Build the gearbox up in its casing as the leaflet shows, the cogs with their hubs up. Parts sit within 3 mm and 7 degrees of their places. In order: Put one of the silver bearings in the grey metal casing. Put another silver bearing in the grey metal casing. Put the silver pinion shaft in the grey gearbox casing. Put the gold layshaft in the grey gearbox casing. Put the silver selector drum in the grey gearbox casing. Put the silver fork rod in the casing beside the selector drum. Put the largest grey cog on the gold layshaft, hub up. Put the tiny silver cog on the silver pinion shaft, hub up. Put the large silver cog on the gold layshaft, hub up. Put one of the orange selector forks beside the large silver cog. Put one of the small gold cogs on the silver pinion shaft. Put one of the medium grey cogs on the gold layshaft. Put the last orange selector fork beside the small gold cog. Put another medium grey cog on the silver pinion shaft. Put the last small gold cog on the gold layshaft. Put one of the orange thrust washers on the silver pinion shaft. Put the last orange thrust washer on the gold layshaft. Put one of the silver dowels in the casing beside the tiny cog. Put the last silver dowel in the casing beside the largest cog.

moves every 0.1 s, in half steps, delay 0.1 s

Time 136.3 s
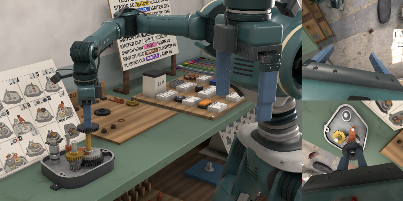C519 R459625548500600500482500598024e485560617 L542558407500600500534500406110e614516422

R499508498
hold
hold
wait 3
R500500500500498500500
R502502499500494500500
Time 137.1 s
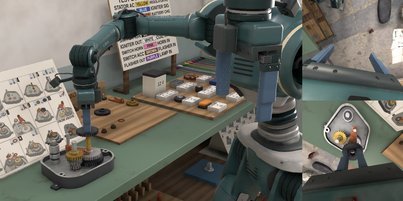C519 R459627547500600500482500598024e484561616 L542558407500600500534500406110e614516422

R502502499500492500500
R502502499500492500500
R502504499
R502504499
hold
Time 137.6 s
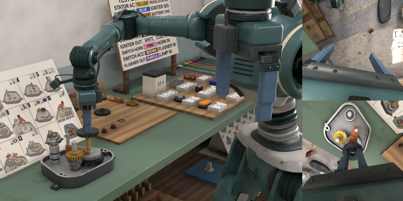C519 R459628547500600500477500597024e484562616 L542558407500600500534500406110e614516422

R500502500
R500504500
R500504500
hold
R500500500
